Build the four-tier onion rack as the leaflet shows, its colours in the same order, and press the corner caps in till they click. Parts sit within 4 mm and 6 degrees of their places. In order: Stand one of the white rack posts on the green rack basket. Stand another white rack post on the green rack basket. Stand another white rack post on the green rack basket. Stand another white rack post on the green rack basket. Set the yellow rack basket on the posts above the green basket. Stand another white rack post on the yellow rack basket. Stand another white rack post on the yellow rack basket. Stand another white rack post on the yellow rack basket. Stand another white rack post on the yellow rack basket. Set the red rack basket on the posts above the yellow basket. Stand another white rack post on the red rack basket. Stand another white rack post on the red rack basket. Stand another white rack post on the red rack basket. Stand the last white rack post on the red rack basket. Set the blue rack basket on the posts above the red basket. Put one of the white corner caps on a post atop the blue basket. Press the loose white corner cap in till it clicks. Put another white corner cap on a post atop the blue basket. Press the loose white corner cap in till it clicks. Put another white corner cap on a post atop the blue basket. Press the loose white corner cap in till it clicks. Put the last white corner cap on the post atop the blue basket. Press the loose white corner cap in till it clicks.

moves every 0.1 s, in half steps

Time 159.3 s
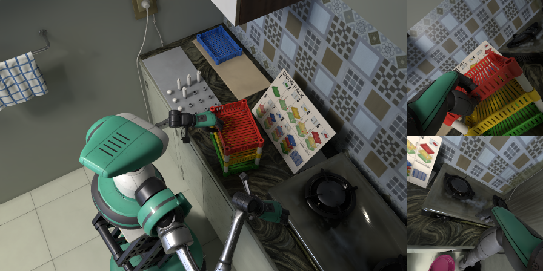C557 R555821375500600500600500509096t515488623i521606624m504606625r487607622l472604602e498818307 L512840481543590511412544482000t516454621i523443625m506444624r490457556l478458551e422871500

hold
L500498500
hold
hold
hold
hold
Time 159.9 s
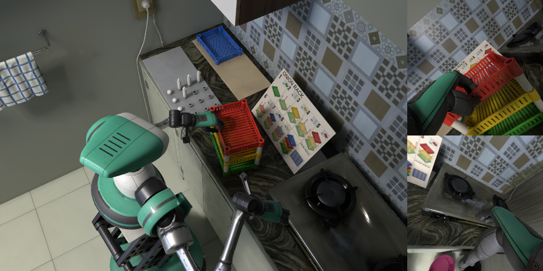C557 R555821375500600500600500509096t515488623i521606624m504606625r487607622l472604602e498818307 L512840481543590511412544482000t516455621i523443625m506444624r490457556l478458551e423871500

hold
L500500500t502478488i497518492m498518489
Lt500498499i500502499m500502499
Lt500501500i500499500m500499500
Lt499501500i499498500m499499500
Lt499502500i499499500m499499500
Lt500502500i500499499m500498499
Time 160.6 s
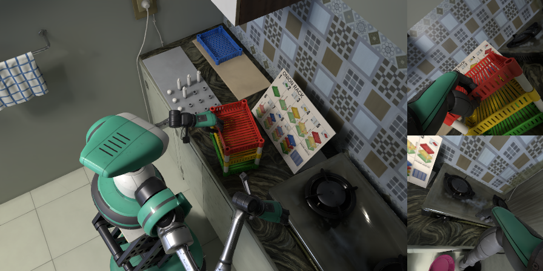C557 R555821375500600500600500509096t515488623i521606624m504606625r487607622l472604602e498818307 L512840481543590511412544482002t516457621i523439625m506441625r490457556l478458551e422871500

Lt500503500i500498499m500497499
L500500500t500503500i500497500
L500490500t499509501i500494500m500495500r500501502l500501502
L500470500t499515503i500491501m500492501r500501504l500501503
L497450508499498502500t499514503i500494501r500503505l501502506
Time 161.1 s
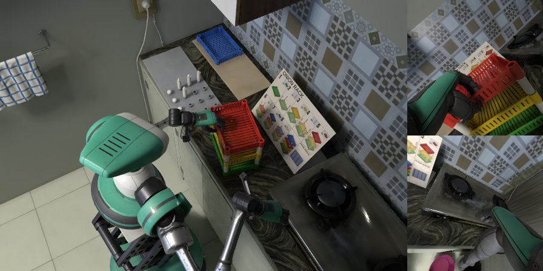C557 R555821375500600500600500509096t515488623i521606624m504606625r487607622l472604602e498818307 L512836481543590511412544482021t515469623i523432625m507433625r490459559l478459553e425870500

L488434524499496502500t500510502r500501506l500501504
L479438547497492505500t500505501i500499500m500498500r500500504l500500503
L467464575494486508500r500499503l500500502
L460488592493482510500r500500502
L457498599494482513500r500500502
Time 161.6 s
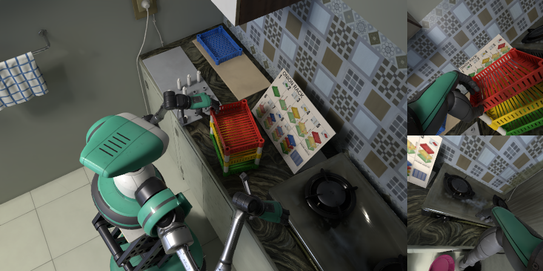C557 R555821375500600500600500509096t515488623i521606624m504606625r487607622l472604602e498818307 L504826498536593511412538471031t515476624i523430625m507430625r490459564l478460558e430864505

L457502599494482513500l501500501
L458508598494480513500r500500501
L459518596494480513500e445488540
L461526594493480510500l500501501e420480554
L462534593493480510500e420486541
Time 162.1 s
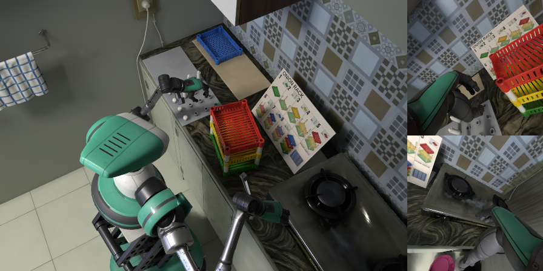C557 R555821375500600500600500509096t515488623i521606624m504606625r487607622l472604602e498818307 L492831524524596510415526453031t515476624i523430625m507430625r490460566l479461559e417861515

L462544588492480511500
L465550585494480513500
L466554584495480511500
L465552585495480511500
L465552585494480513500
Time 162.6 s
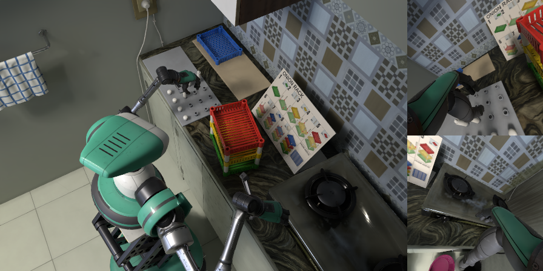C557 R555821375500600500600500509096t515488623i521606624m504606625r487607622l472604602e498818307 L483843544514599507422515439031t515476624i523430625m507430625r490460566l478461559e403862516

L465554585494480513500
L465554585493480510500
L466552584493482510500
L466550579495482511500
L472546564496484509500
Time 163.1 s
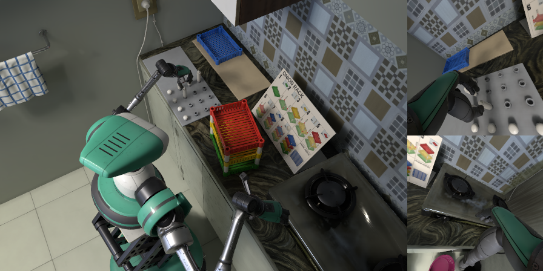C557 R555821375500600500600500509096t515488623i521606624m504606625r487607622l472604602e498818307 L472858567502600501434502425031t515476624i523430625m507430625r490460566l478461559e396861517

L484540540498490506500
L492530519
hold
hold
hold
hold
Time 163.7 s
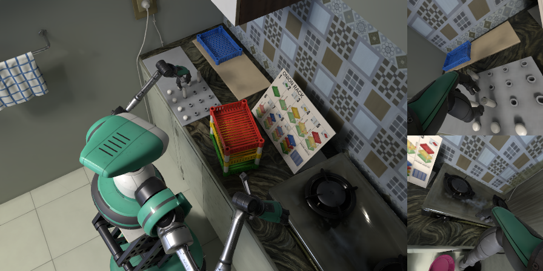C557 R555821375500600500600500509096t515488623i521606624m504606625r487607622l472604602e498818307 L470863571500600500436501423031t515476624i523430625m507430625r490460566l478461559e395862516

hold
L501514498
L503530500t500498500i500502500m500502500
L502546501t500495499
L500552500t500498500i500502500
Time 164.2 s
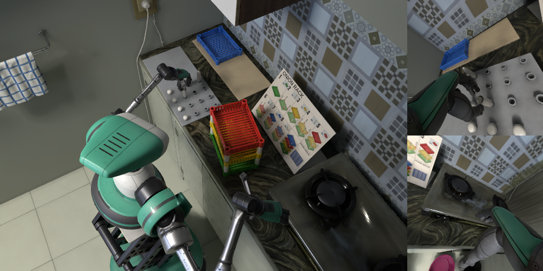C557 R555821375500600500600500509096t515488623i521606624m504606625r487607622l472604602e498818307 L471869571500600500436501423028t515475624i523431625m507431625r490460566l478461559e393864514

L500544500t500494500i500507500m500505500
L500532500t500492500i500505500
L500516500t500496500i500505500m500505500
Lt500497500i500505500m500505500
L500500500t500501500i500501500m500501500
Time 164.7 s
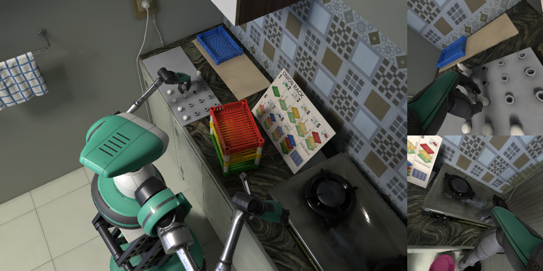C557 R555821375500600500600500509096t515488623i521606624m504606625r487607622l472604602e498818307 L471876571500600501436501423016t515469624i524438626m507437626r490460566l478461559e392866512

Lt500493498i500503499m499502499r500500499l501500499
Lt501486496i499504498m499504498r500500497l501500497
L500496500t502482494i499507497m499507497
L500476500t502485495m500507497r500500497
L502452497t502485495i499509497m500508496r500500497l501499497
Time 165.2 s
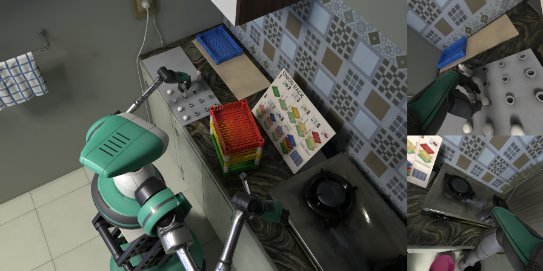C557 R555821375500600500600500509096t515488623i521606624m504606625r487607622l472604602e498818307 L471873571500600501436501423013t515466624i524438625m506437625r490460562l479461556e392866512

L510426485500504500500t501491498i499506499m500506498
L522412469499508502500r500500497
L537414450500512500500t501490497m500505498r500500497l500500498
L550424435500516500500l500500498
L557430430500518500500
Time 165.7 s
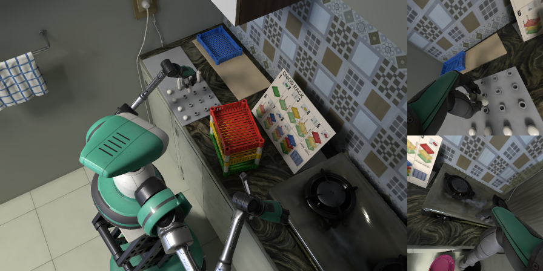C557 R555821375500600500600500509096t515488623i521606624m504606625r487607622l472604602e498818307 L480852560500600501429500430013t515467624i524439625m506438625r490460558l479460553e401860519

L558430428500520500500t501488496i499506498m500506498r500499498l500499499
L558430428498520499500t501486495i499507497l500499499
L559430427498520499500e555452519
L559430427500520500500t501486495m500507497r499499499l500499499e540434530
L555432429500518500500t501488496i499507498e533424530
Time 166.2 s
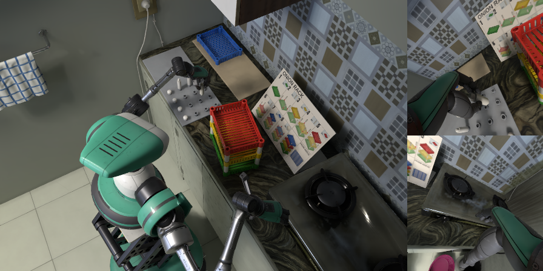C557 R555821375500600500600500509096t515488623i521606624m504606625r487607622l472604602e498818307 L494836543500600501419500442013t515466624i524439625m506437625r490459557l479459551e416848524

L555432429498518499500t501486496r499499499e534420524
L556432427498520499500t502485495i498508498m499508497r500498499e538418519
L560436425498520499500e541418512
L561442423498518499500e545422502
L565452418498518499500e555438487
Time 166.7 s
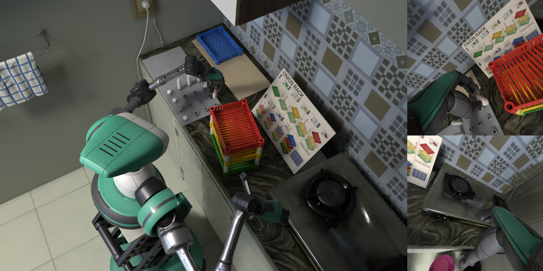C557 R555821375500600500600500509096t515488623i521606624m504606625r487607622l472604602e498818307 L511818521499600501409500458013t515466624i523439625m506438625r490457556l478458551e427827528

L567466415498520499500
L572478411500520497500
L572488411500520497500
L572492411500518500500
L570494410500518500500
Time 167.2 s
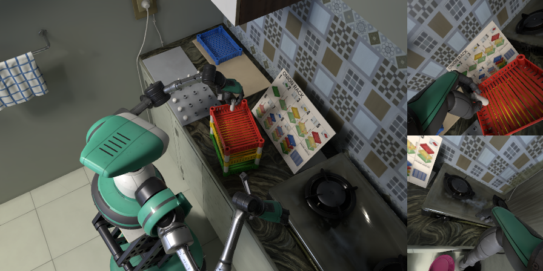C557 R555821375500600500600500509096t515488623i521606624m504606625r487607622l472604602e498818307 L531813498499600500403499474013t515466624i523439625m506438625r490457556l478458551e445819518

L572494409500520497500e549468454
L572494409500520497500e539448459
L570492410501518498500e539444452
L569494412500518497500e545458439
L568496413498518499500e544468431
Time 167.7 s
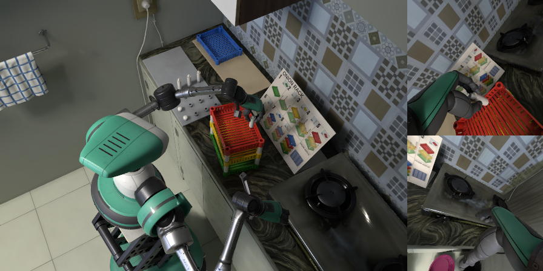C557 R555821375500600500600500509096t515488623i521606624m504606625r487607622l472604602e498817307 L550812475500600500400500492013t515466624i523439625m506438625r490457556l478458551e458807504

L564498420498518499500e534462434
L545510443500512497500e519470459
L525520471500506497500e506486485
L509520491e500498500
hold
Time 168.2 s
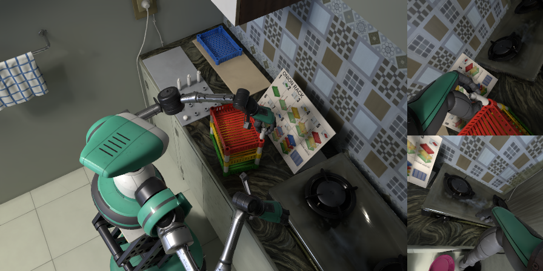C557 R555821375500600500600500509096t515488623i521606624m504606625r487607622l472604602e498818307 L558815465500600500400500499013t515466624i523439625m506438625r490457556l478458551e463801495

hold
hold
L502508501500500497500t501485495
L502518504498500496500e494510515
L501522506497500498500e493502517
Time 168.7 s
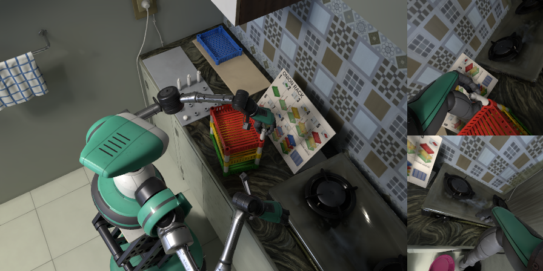C557 R555821375500600500600500509096t515488623i521606624m504606625r487607622l472604602e498817307 L559818465502600499400502499013t515466624i523439625m506438625r490457556l478458551e462802496

L500518503e495502511
L500514500e494504508
L500514500
L500514500
L500512500
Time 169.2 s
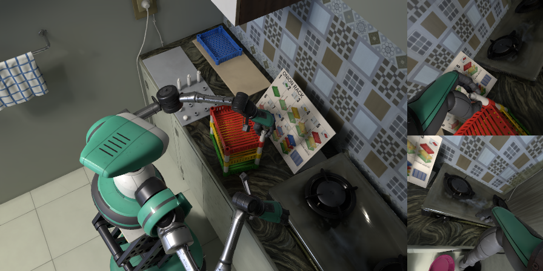C557 R555821375500600500600500509096t515488623i521606624m504606625r487607622l472604602e498818307 L559822465502600499400502499013t515466624i523439625m506438625r490457556l478458551e461803498

L499508502
hold
hold
hold
Lt500489497i499506498m500506498
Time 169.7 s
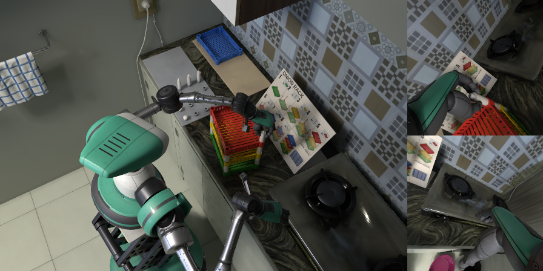C557 R555821375500600500600500509096t515488623i521606624m504606625r487607622l472604602e498818307 L559822465502600499400502499013t515466624i523439625m506438625r490457556l478458551e461804499

Lt500496499i500502499m500502499
Lt500501500i500499500m500499500
Lt500501500i500498500
Lt500502500i500498500m500498500
Lt500502500i500498500m500497500
Li500498500
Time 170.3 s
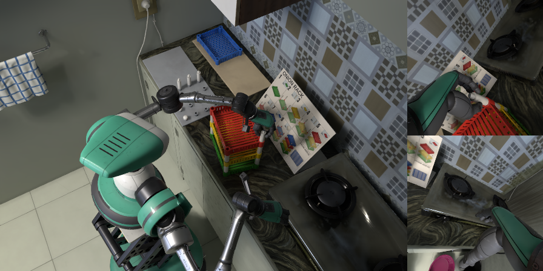C557 R555821375500600500600500509096t515488623i521606624m504606625r487607622l472604602e498818307 L559823465502600499400502499018t515469624i524436625m506435625r490457556l478458551e461804499

Lt500502500m500499500r500501501l500500501
L500494500t500503500i500497500m500499500r500502504l500500503
L500476500t500506500i500495500m500496500r500501503l500501503
L497454500t500506500r500502506l501502505
L490434515500498500500m501497500r500501504l500501503
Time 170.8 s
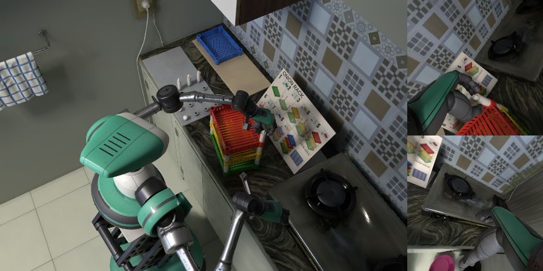C557 R555821375500600500600500509096t515488623i521606624m504606625r487607622l472604602e498818307 L559819465502600499400502499027t515474624i524432625m506432625r490458559l478459554e461802498

L481428533500494500500r500500504
L467454565500490500500r500500502l500500502
L457490589500486500500r500500502
L451518600500482500500r500500502e450518575
L451528600500482500500r500500502l500500501
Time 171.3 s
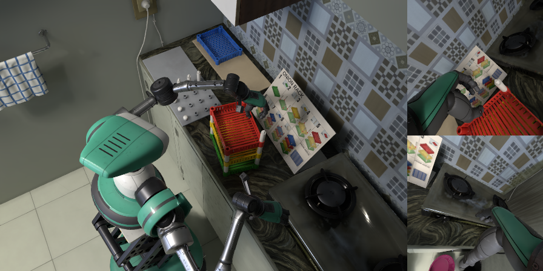C557 R555821375500600500600500509096t515488623i521606624m504606625r487607622l472604602e498817307 L550810483502600499401502489031t514477624i524430625m507430625r490459565l478460558e454800508

L451532598499482502500
L452534596500482503500r500501501l501500501
L452532596502482501500
L452532596500482500500e442522547
L451532598499482502500l500501501e441518542
